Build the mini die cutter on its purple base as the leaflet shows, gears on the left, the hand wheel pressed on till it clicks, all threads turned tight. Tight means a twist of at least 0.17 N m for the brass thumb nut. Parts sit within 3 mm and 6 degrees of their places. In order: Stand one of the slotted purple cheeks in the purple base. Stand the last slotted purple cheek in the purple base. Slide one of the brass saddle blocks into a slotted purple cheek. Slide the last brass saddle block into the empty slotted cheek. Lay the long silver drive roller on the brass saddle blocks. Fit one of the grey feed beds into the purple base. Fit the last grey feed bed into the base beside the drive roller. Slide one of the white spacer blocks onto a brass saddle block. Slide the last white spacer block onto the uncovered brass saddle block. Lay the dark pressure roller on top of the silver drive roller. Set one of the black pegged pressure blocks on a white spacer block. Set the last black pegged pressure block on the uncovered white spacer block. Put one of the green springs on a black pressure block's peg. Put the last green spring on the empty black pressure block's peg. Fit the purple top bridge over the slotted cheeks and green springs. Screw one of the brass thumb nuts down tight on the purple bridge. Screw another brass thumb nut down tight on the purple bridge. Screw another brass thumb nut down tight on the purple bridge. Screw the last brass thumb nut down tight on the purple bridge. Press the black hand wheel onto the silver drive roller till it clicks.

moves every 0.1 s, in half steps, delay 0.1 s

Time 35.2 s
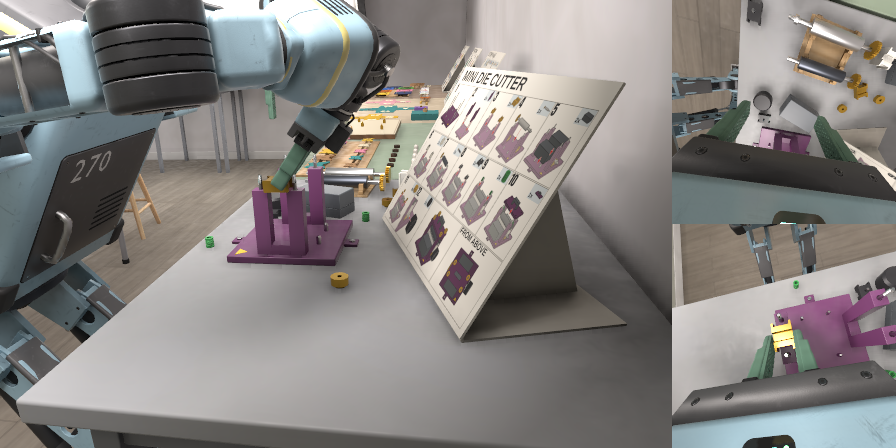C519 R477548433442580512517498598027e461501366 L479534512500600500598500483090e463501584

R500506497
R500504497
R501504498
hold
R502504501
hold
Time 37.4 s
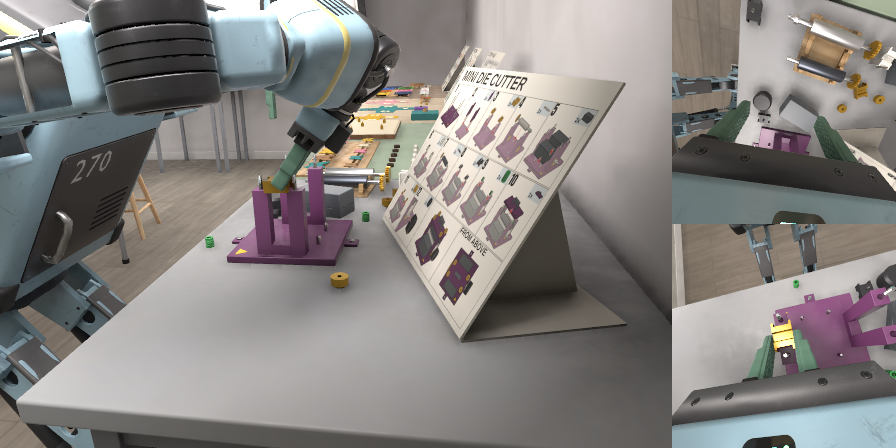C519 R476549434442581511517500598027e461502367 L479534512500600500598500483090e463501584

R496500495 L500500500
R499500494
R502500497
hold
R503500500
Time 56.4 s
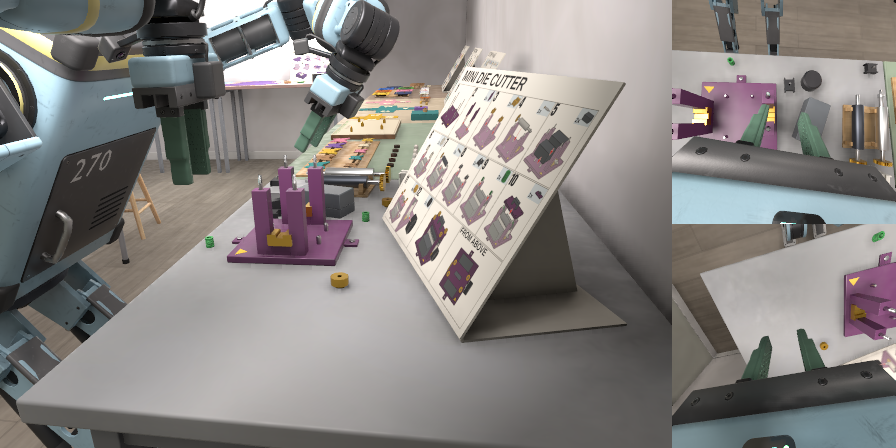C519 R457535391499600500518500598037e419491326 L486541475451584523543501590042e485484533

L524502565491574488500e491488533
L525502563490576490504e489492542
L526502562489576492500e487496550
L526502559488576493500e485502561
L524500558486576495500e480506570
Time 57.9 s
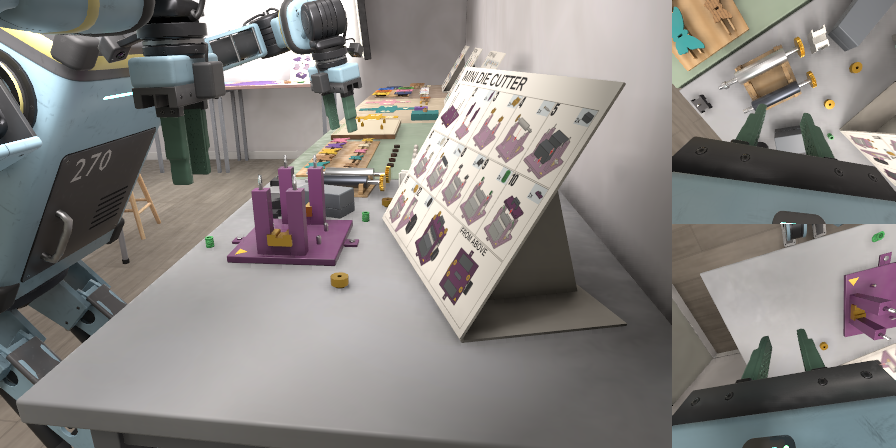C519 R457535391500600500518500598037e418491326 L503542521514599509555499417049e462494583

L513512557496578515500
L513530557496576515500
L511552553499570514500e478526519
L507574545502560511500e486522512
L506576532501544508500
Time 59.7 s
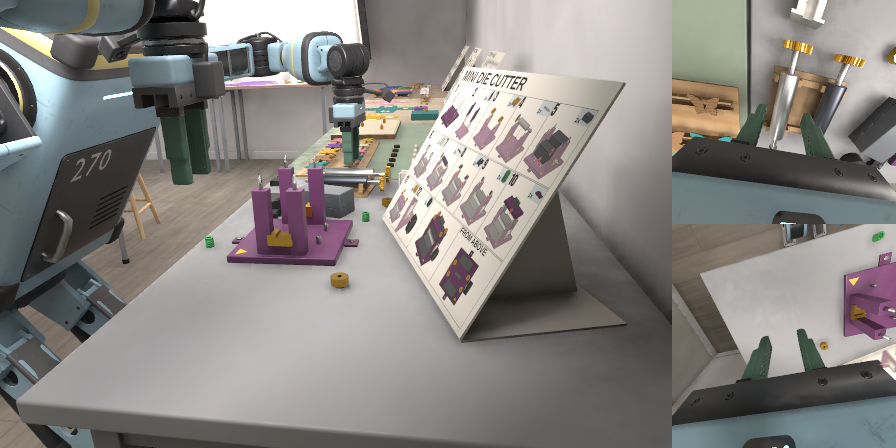C519 R457535391500600500518500598037e419490326 L506565540500600500474500403049e451506594

L500540500
L500530500
L500516500
L500506500
hold
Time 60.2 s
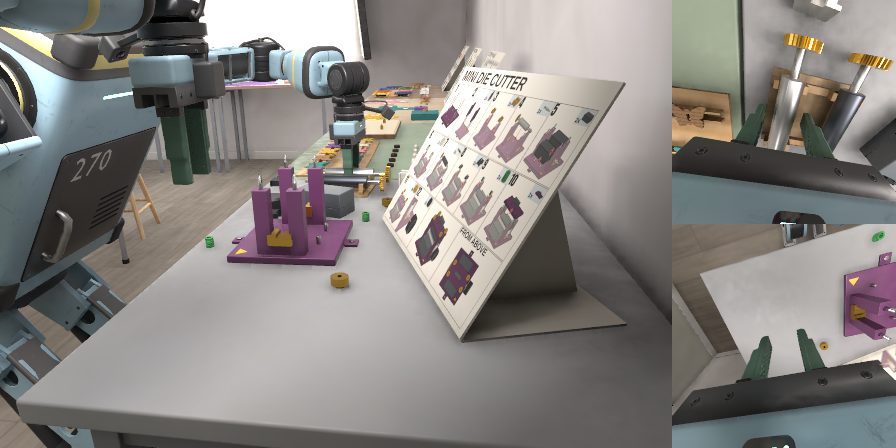C519 R457535391499600500518500598037e419490326 L506573540500600500474500403049e451509594

hold
L500500500502500501467
hold
hold
hold
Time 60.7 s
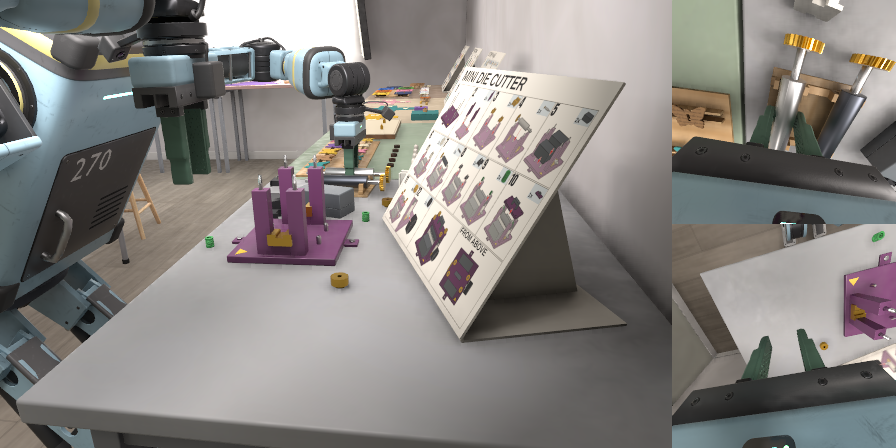C519 R457535391499600500518500598037e419490326 L506573540500600500474500403028e452509593

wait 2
L500482500
L500460497
Re498500499 L500424493498496499500e497474500
L496390482498490499500e500464497
L487374458500478500500e516458485
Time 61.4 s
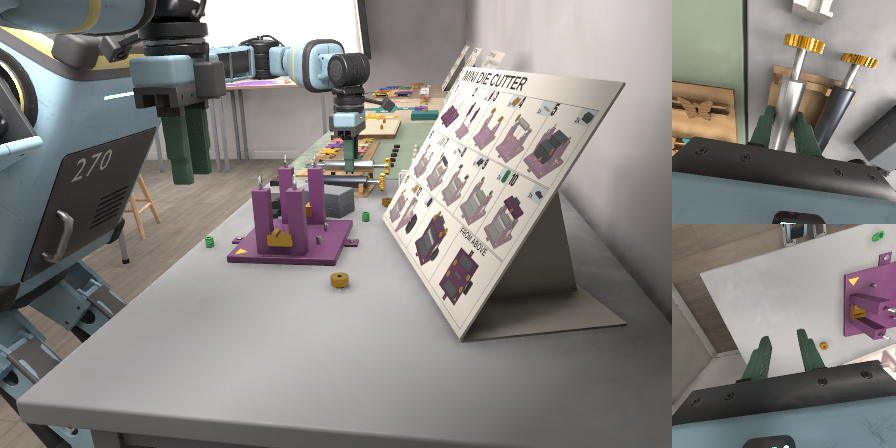C519 R458535392499600500518500598037e418490326 L506566539500600500475500403028e451506594

L480378430500464500500e531452471
L473396403500450500500e548450456
L466420388500440500500e555450443
L463448378500436500500e556448435
L462476377500434500500e555450426
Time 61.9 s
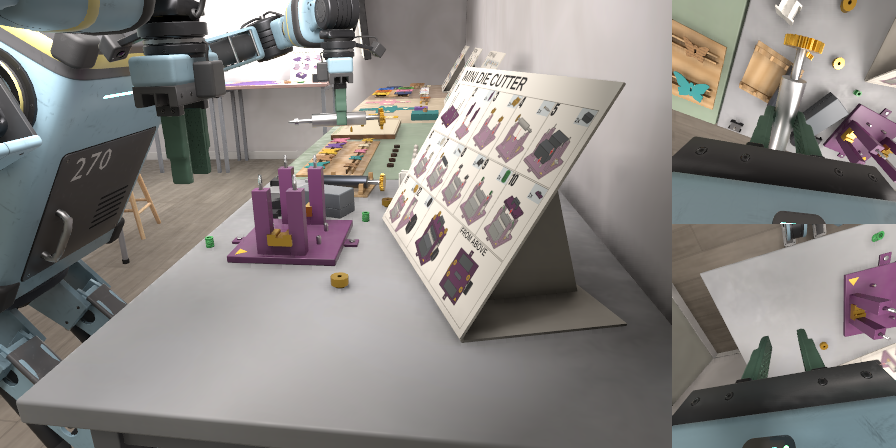C519 R458535391499600500518500598037e418490326 L500538519500600499512499401028e460494585

L463490375500432500500e556456417
L462496377500434500500e552460414
L463496375498434499500e546456402
L461496374498432499500e540456393
L463496375499432502500e533460385
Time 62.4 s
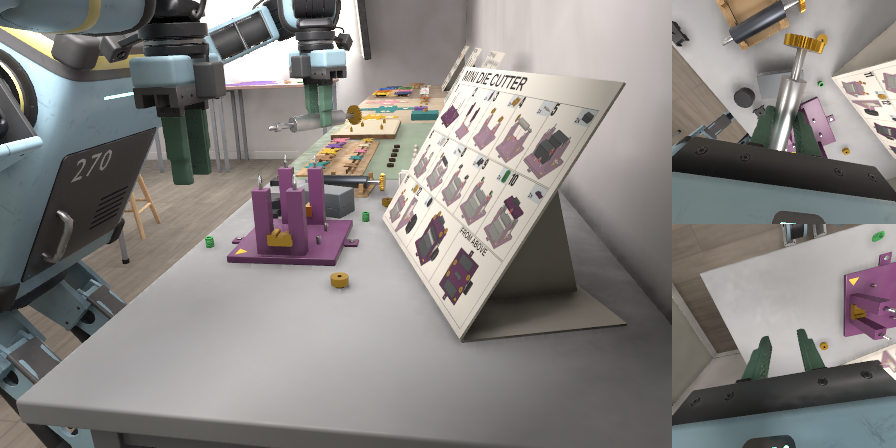C519 R458535391499600500518500598037e419490326 L490535487501600500568499426028e474482562

L462502377499434502500e524464383
L466520388498440499500e518476389
L471536401498448499500e514490401
L480542433498464499500e511502428
L491536466498482499500e509510462
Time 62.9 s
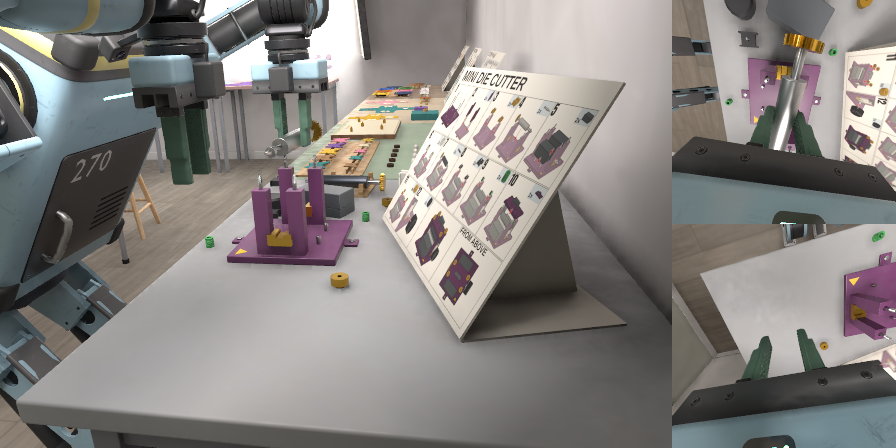C519 R457535391499600500518500598037e419490326 L481540456501600500597499475028e481475532

L497520488e505508484
L500506497499498502500e501502496
hold
hold
hold
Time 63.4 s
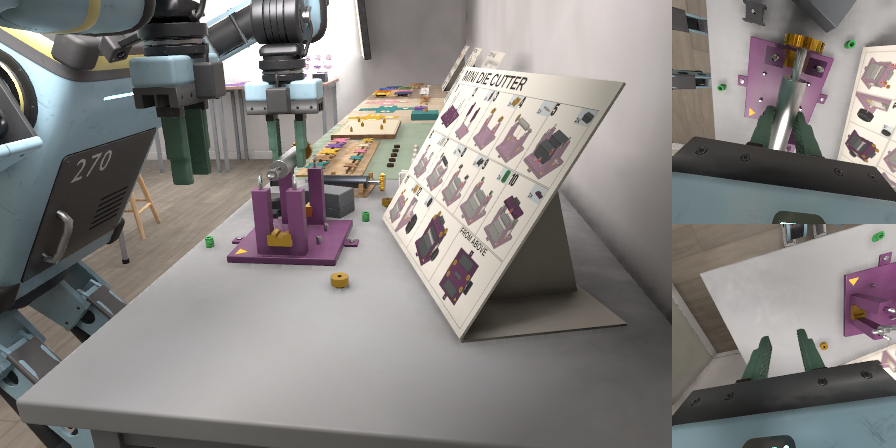C519 R458535391499600500518500598037e418490326 L480545452500600499599500483028e482476527

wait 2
L500508500498500499500
L499526502
L498550503494500501500
L500564503492500501500e514536511
L499560504492500501500e512532511
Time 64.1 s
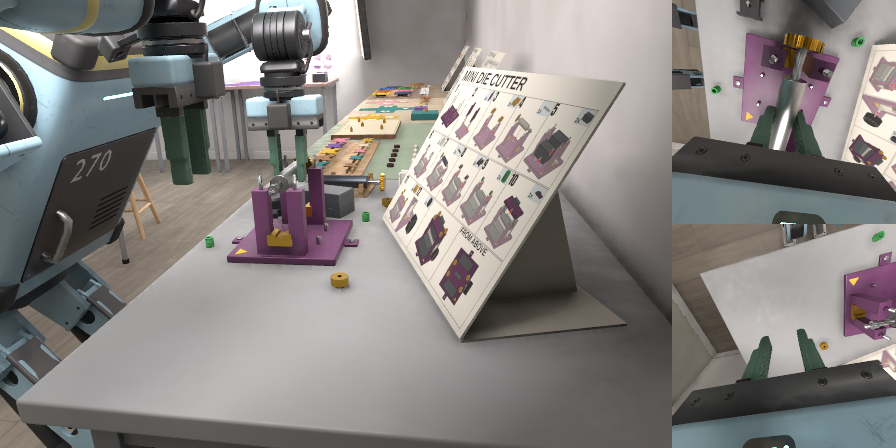C519 R457535391500600500518500598037e418490326 L480553452501600496599499483028e484480528

L500544503493500502500e507522508
L499530502
L500516500
L499504494
L497500490
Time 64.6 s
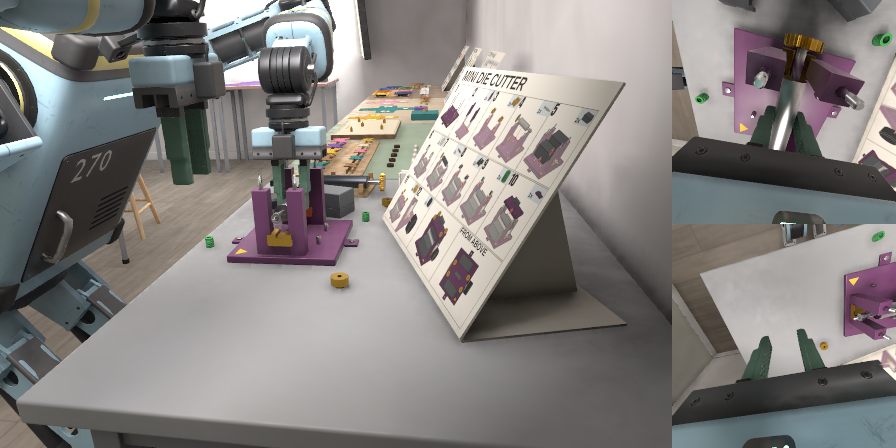C519 R458535391499600500518500598037e418490326 L480564452499600493599499483028e486486530

L498502493
L498506499
L500504503
L501502506
L501502506503500500500
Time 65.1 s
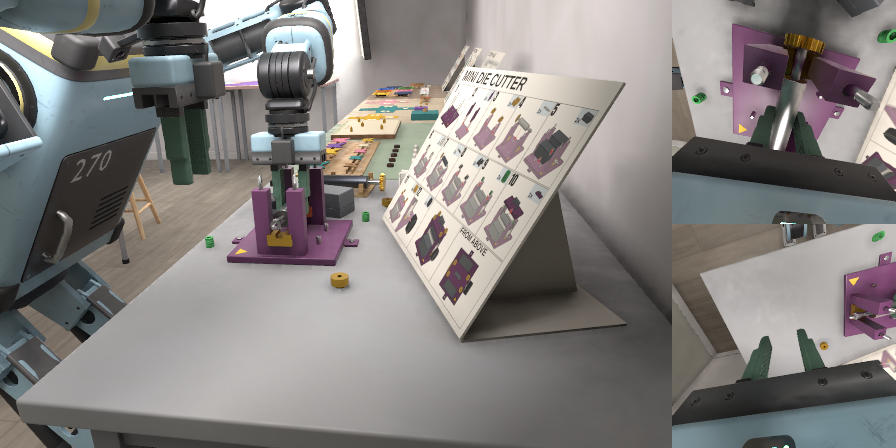C519 R458535391499600500518500598037e418490326 L480565452499600493599499483028e486487528

L499504502507500498500
L498502496
L499498492503500500500
L499500494503500500500
L500506497504500498500
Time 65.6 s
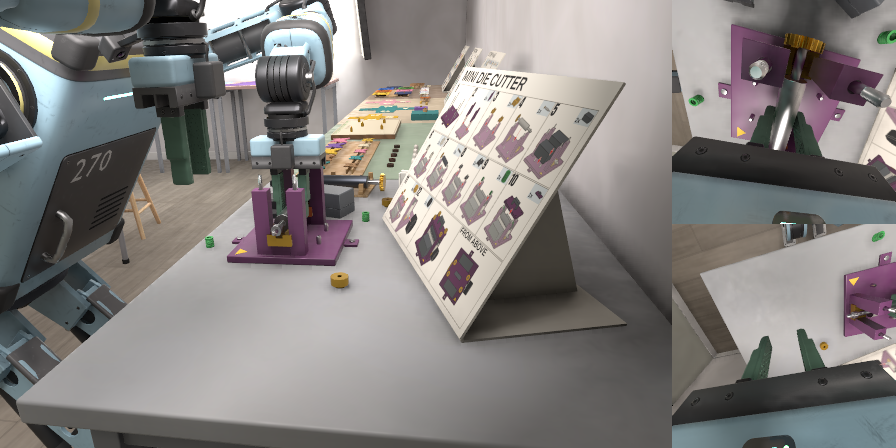C519 R458535391499600500518500598037e418490326 L480567451500600497599499483028e486487526

L500506500504500498500
L499502502
L499500502502500501500
L499502502
hold
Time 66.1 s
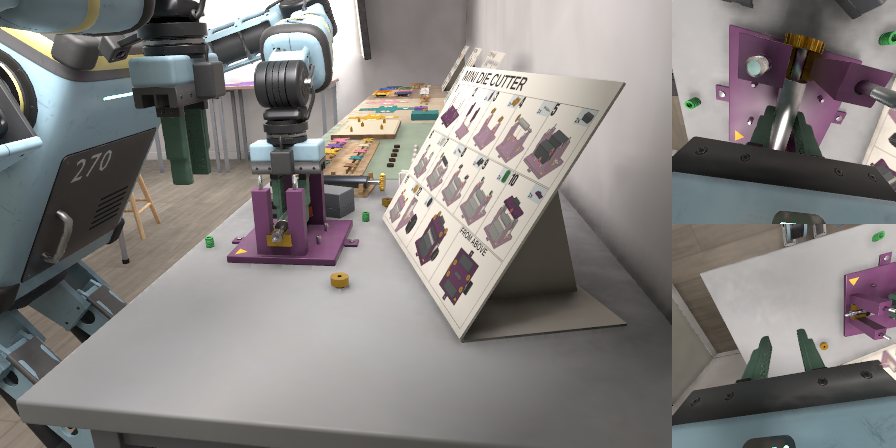C519 R457535391499600500518500598037e418490326 L480569452501600499599499483028e487488524

hold
L500498500
hold
L500502500501500498512
hold
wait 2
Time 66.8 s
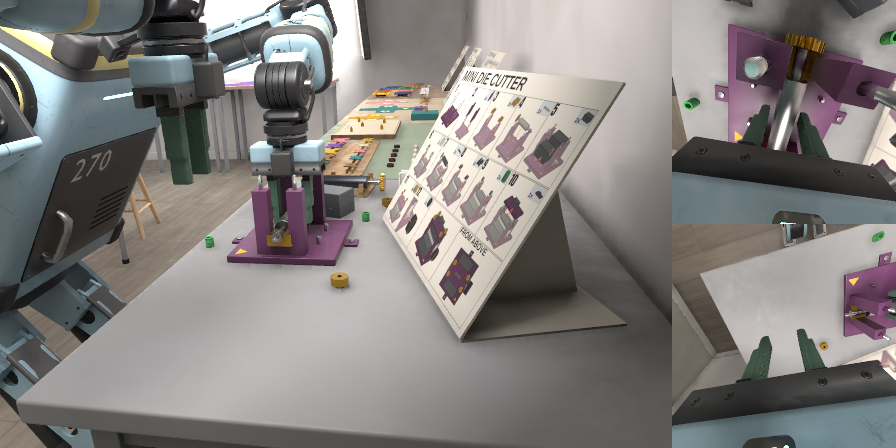C519 R457535391500600500518500598037e418490326 L480569452501600499599499483040e487488524

L500498500
L500482500
L500458503
L503424510500504500500e485456521
L506398522500506500535e478446536
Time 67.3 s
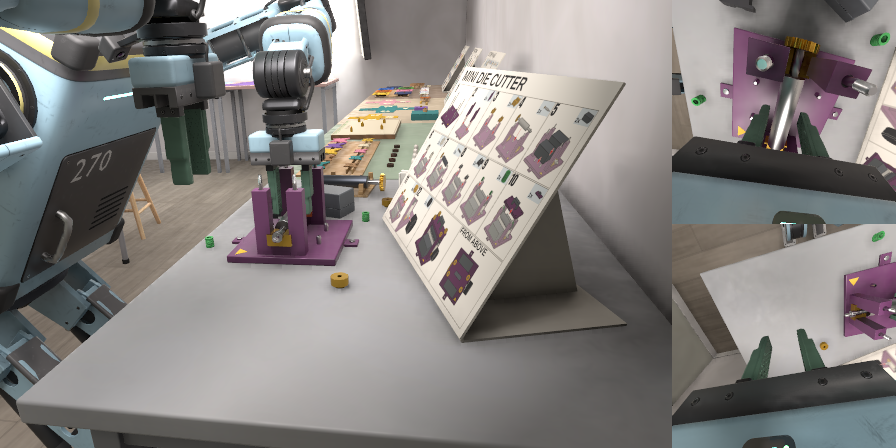C519 R457535391499600500518500598037e418490326 L480563452501600499598499482040e486486525

L515400554502514501500e477458568
L524422588502524501540e476478599
L533468614500530500540e476506617
L535510623500532500540e475530621
L532552618502532501526e477550608
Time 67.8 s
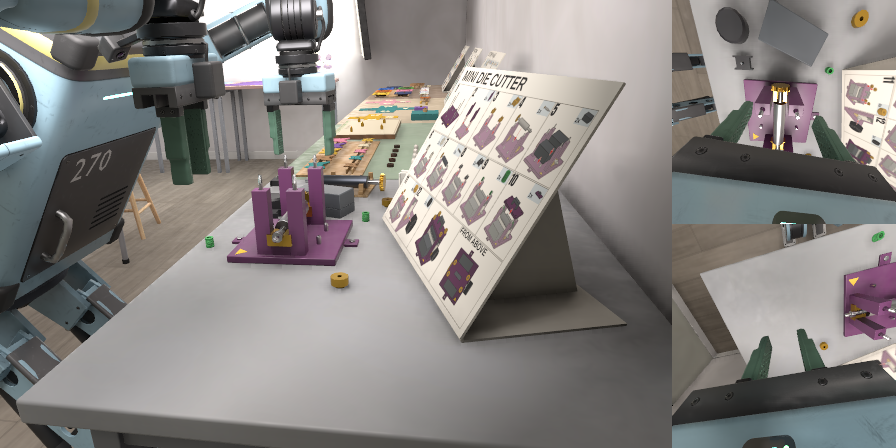C519 R457535391500600500518500598037e418490326 L486545472501600499593498464091e480478545

L526574596502526501500e481554583
L516572562503516500500
L509552529501508498500
L503528510
L500510503
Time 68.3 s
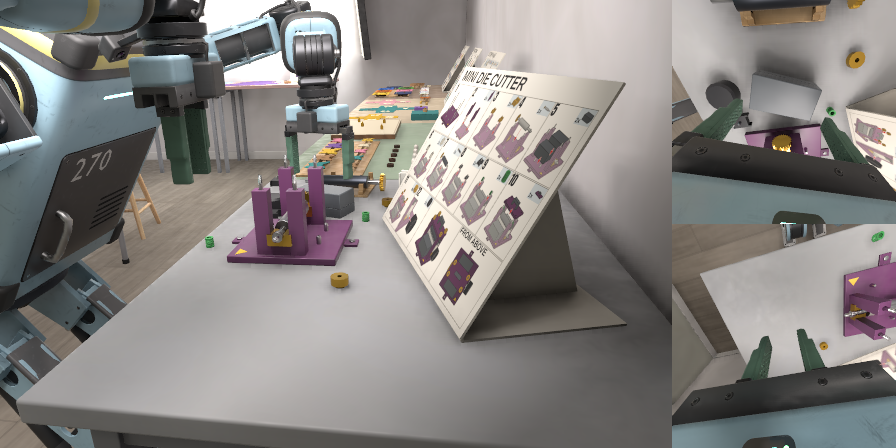C519 R457535391500600500518500598037e418490326 L490560491501600500586499448110e476490565

L500500500500500500500
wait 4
L500506500
L499516502
L499530502
L499540502
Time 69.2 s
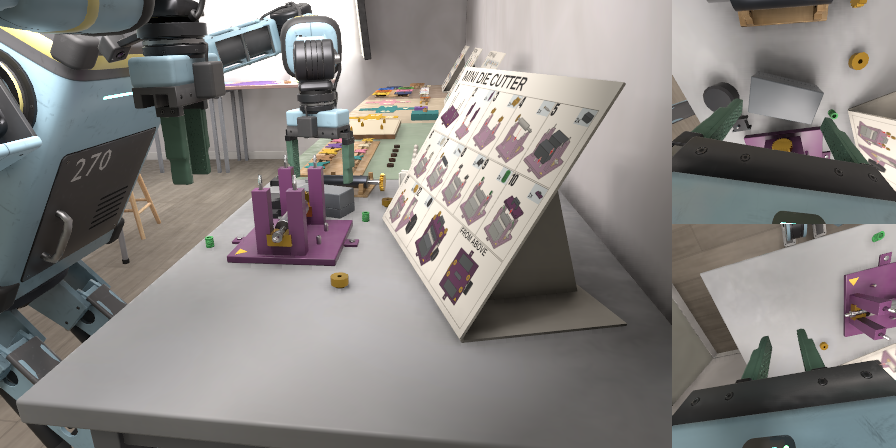C519 R457535391500600500518500598037e418490326 L490562491501600500586499448110e476491565

L500540500
L500532500
L500516500
hold
L500500500
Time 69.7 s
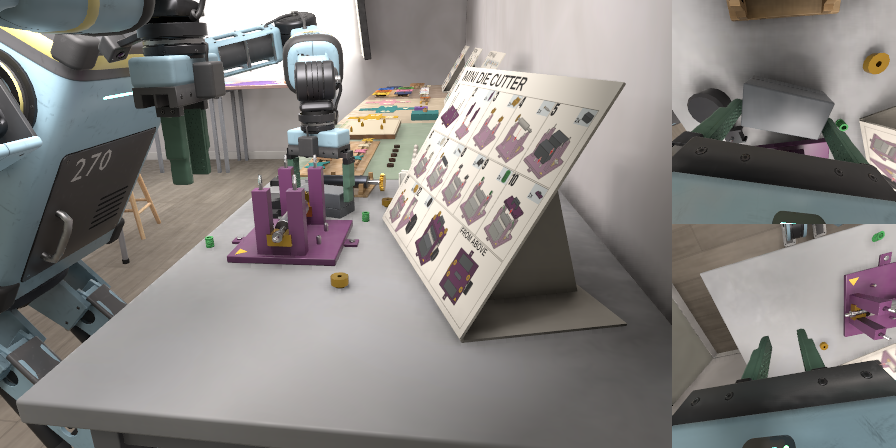C519 R457535391499600500518500598037e418490326 L490570491501600500586499448110e478496564

L500500500500500500482
hold
hold
hold
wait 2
L500482500e497484498
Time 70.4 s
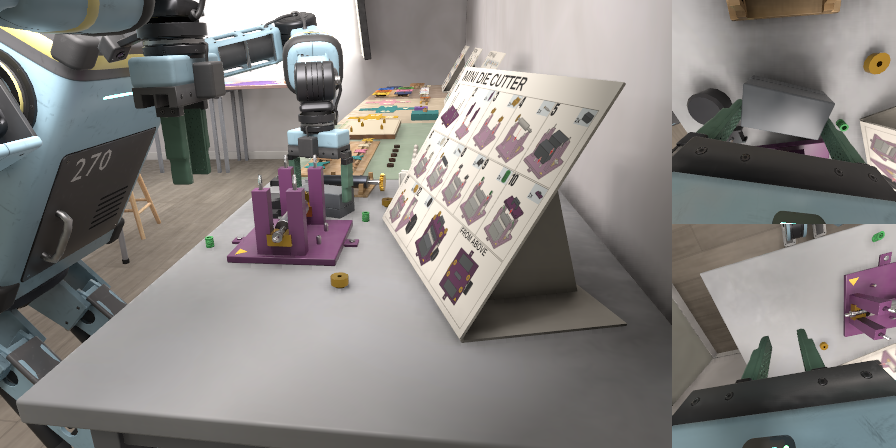C519 R457535391500600500518500598037e418490326 L490571491501600500586499448103e478496564

L502460501
L501426498
L501398496500502500500
L501380478502514501500e490444483
L499374457502530501500e499440462
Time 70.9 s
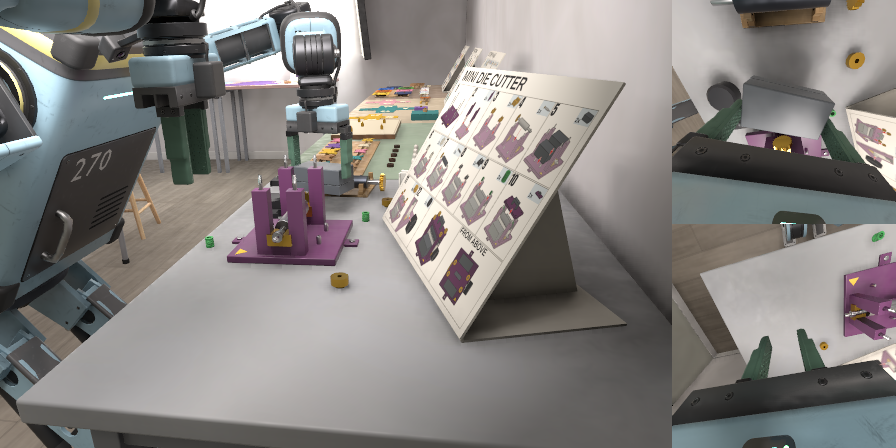C519 R457535391499600500518500598037e418490326 L490556491501600499585499448103e475489565

L500376430500546500500e508440436
L499390414500558500500e514448421
L484414414500564500500e514460421
L466442422500566500500e512474427
L441482431500568500500e514490438
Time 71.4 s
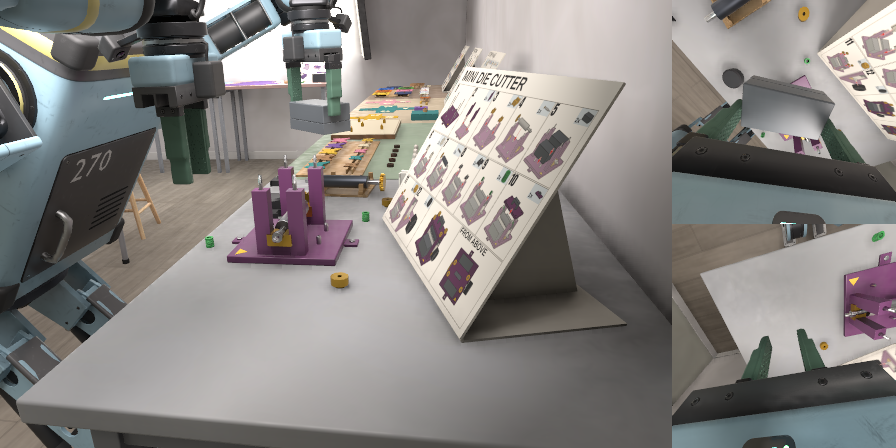C519 R458535391500600500518500598037e418490326 L489526473500600500555500416103e477474549

L420518436500572500500e517504440
L414550441500570500500e520514440
L422568447499564502500e523526439
L446574462499544502500e521534451
L470574480499524502500e517534470
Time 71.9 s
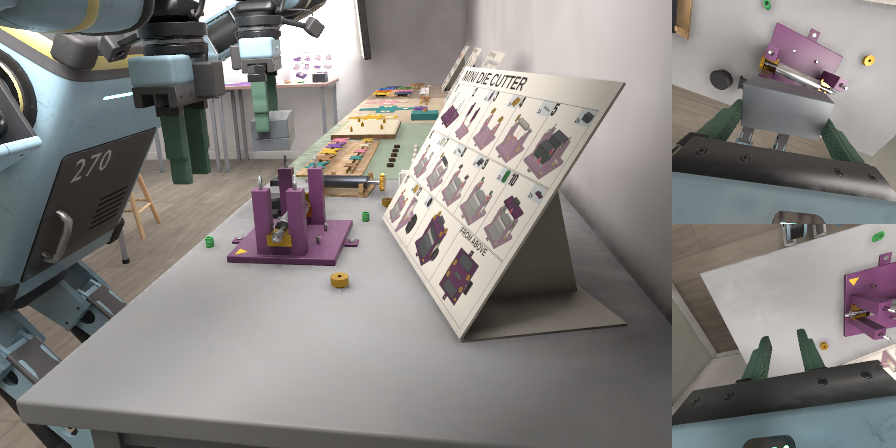C519 R457535391500600500518500598037e418490326 L470532456501600500495500400103e482476532

L488574493500510500500e515534484
L496572499e514536488
L500572500e513536492
L500570500e512534491
L500558500e509526494
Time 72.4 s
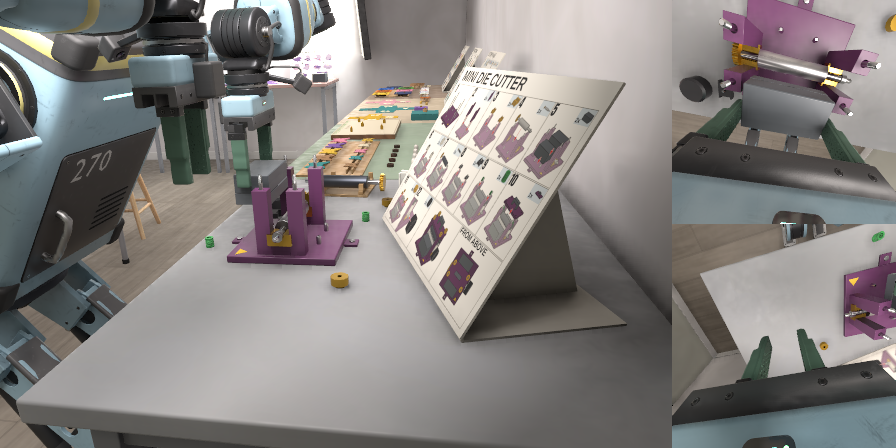C519 R457535391500600500518500598037e418490326 L466552453500600501483501401103e486485526

L498544499
L500524500
hold
hold
hold
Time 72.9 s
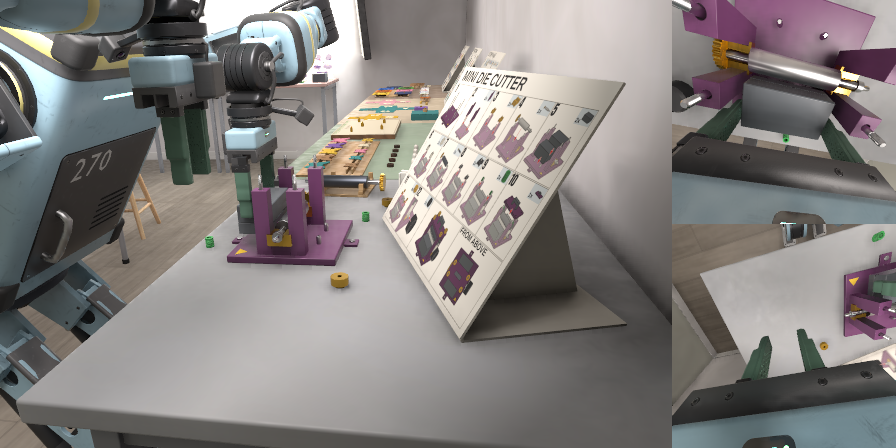C519 R457535391499600500518500598037e418490326 L466562453501600501483501401103e487490525

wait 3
L497508500499502502500
L497516500
L500520500
L500518500498500499500
L500518500
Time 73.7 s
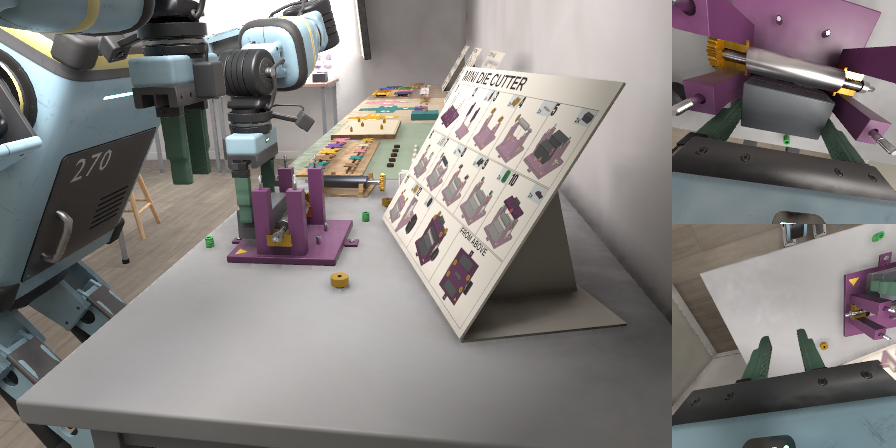C519 R457535391499600500518500598037e418490326 L466565453500600500483500402103e488492525

L500516500
hold
L500502500
hold
hold
L500502500500500500510
